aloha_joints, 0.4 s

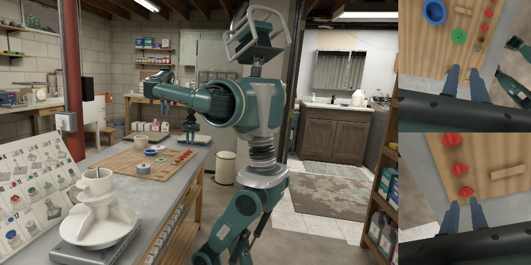R joints 75 38 -87 79 -101 82 -67, 534 -221 82, 0 0 -100, 95 32 0, 20. L joints 96 10 -82 69 -88 101 -11, 523 18 288, 0 0 -100, -94 -33 0, 20. Torso joints 430. Base. Camera -439 1014 507, 58 -79 -22, -80 -60 5
[1.670, 0.169, -1.424, 1.196, -1.536, 1.763, -0.199, 0.18, 1.301, 0.658, -1.513, 1.374, -1.762, 1.423, -1.169, 0.18, 0.430, 0.000, 0.000, 0.000]

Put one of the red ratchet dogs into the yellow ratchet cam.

[1.670, 0.169, -1.424, 1.196, -1.536, 1.763, -0.199, 0.18, 1.242, 0.630, -1.536, 1.316, -1.799, 1.349, -1.208, 0.18, 0.430, 0.000, 0.000, 0.000]
